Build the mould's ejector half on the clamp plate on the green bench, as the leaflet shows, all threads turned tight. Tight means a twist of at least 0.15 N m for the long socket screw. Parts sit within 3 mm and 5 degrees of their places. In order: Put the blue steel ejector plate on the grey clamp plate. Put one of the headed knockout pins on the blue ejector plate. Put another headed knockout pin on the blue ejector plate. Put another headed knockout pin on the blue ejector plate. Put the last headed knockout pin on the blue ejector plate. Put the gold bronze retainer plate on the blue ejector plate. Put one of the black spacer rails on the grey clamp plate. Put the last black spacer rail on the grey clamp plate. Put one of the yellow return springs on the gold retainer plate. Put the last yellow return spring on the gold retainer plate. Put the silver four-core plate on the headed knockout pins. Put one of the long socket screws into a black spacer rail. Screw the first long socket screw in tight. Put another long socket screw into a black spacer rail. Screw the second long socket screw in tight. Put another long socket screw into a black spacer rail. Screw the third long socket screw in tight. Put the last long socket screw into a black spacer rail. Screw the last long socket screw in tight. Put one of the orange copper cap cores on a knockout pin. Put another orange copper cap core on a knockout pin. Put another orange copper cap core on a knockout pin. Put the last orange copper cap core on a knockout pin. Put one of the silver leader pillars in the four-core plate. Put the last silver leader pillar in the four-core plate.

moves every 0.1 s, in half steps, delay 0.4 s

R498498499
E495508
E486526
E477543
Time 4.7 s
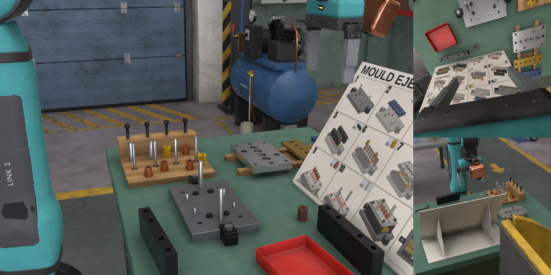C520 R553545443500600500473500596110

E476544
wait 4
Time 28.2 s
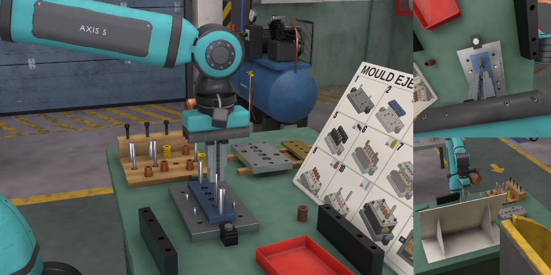C520 R503590432501600500404500471006

hold
R499486502
R498472506
R494450525
R490438547
R485442579
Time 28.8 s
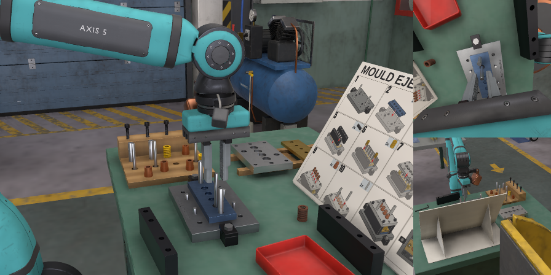C520 R503590432500600500404500471019

R482458601
R479480617
R478494623
R477506625
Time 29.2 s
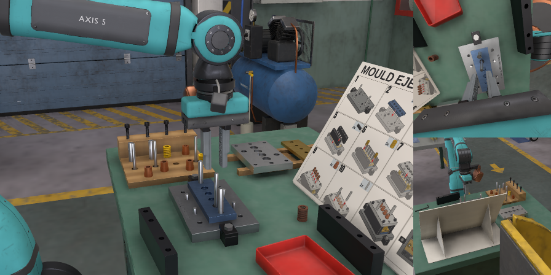C520 R502583436501600500404500471019

R477512625
R477516625
R478518623
R476518620
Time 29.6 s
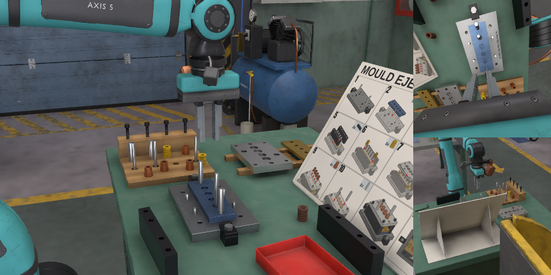C520 R499578455501600499404500471019

R478518615
R481522597
R485524577
R490524547
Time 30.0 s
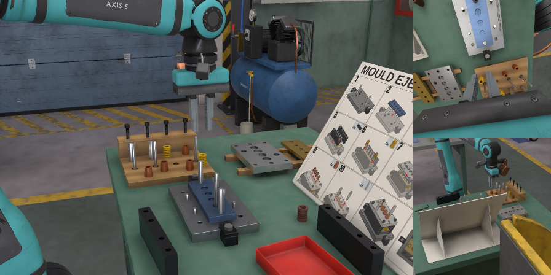C520 R496581476501600499404500471019

R494522525
R497514510
R497506503502500501500
hold
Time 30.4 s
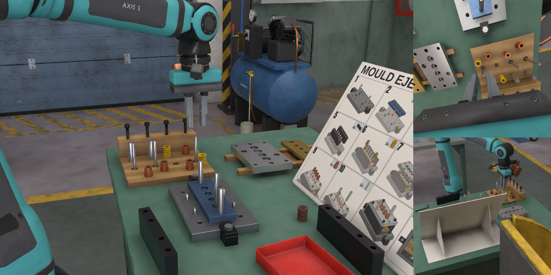C520 R492585494501600499404500471019

hold
hold
hold
hold
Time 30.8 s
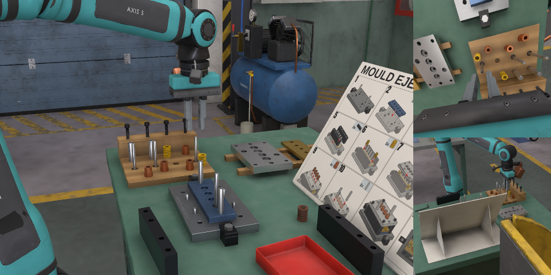C520 R492588498500600500404500471019

R499506498
R499516498
R501530498
R500538500
R500532500
R498522499
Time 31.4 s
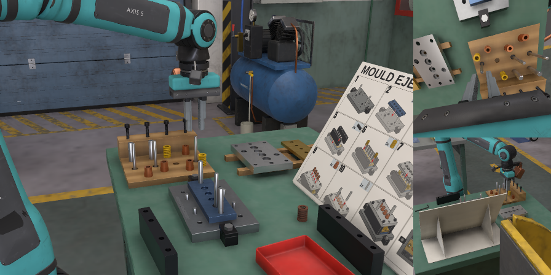C520 R492588498500600500404500471019

R497510497
hold
R498500499
hold
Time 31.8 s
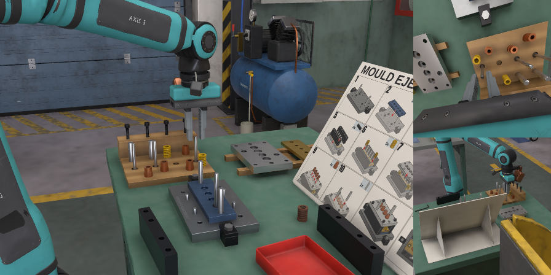C520 R492594498500600500404500471019

R500498500500500500481
hold
hold
hold
hold
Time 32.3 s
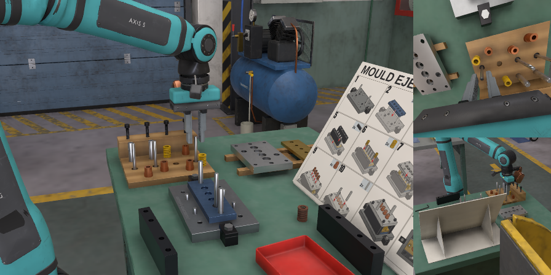C520 R492596497500600500404500471019

hold
R498484499
R499466498
R500436487
R502414471
R507408442
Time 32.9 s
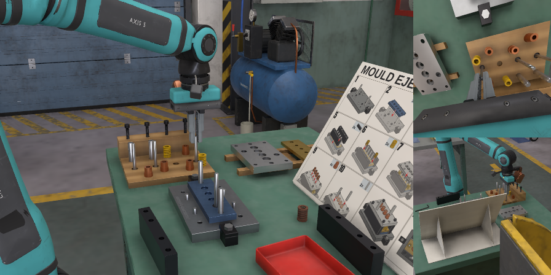C520 R492596498500600500404500471006

R512418414
R515438390
R517454376
R519468370
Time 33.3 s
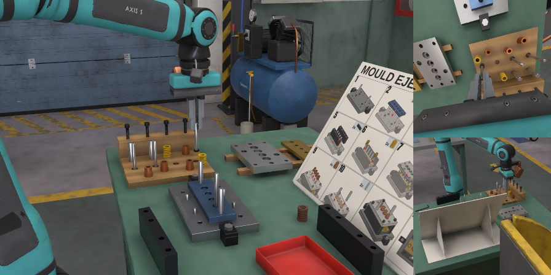C520 R492587496500600500404500471006

R519480368
R519490368
R519502368
R518520374
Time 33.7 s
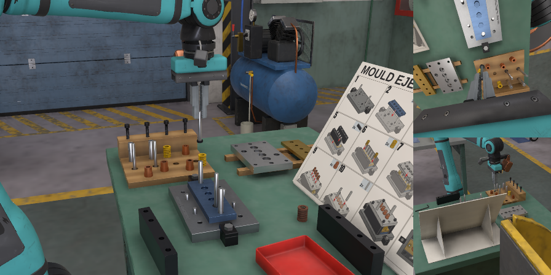C520 R495574476500600501404500471006

R517540384
R512558414
R507566444
R504558472
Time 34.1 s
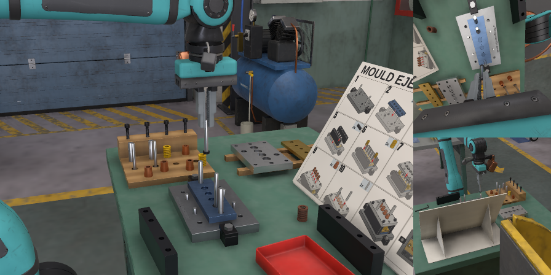C520 R499572453500600501404500471006

R502542488
hold
R498508499
hold
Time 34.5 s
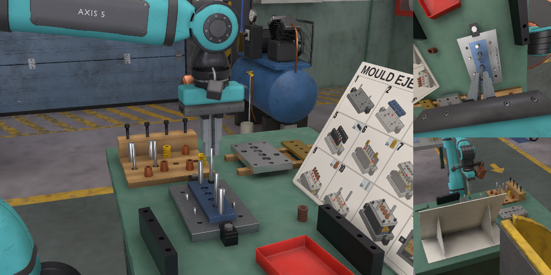C520 R501582439500600500404500471006

hold
hold
hold
hold
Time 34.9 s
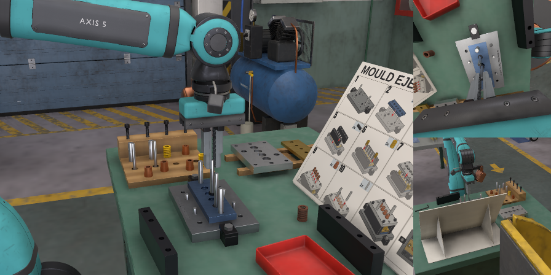C520 R501586438500600500404500471006

R498500499
R498504499
R498508499
R500510500
R500510500
R500512500
R498512499
R498512499
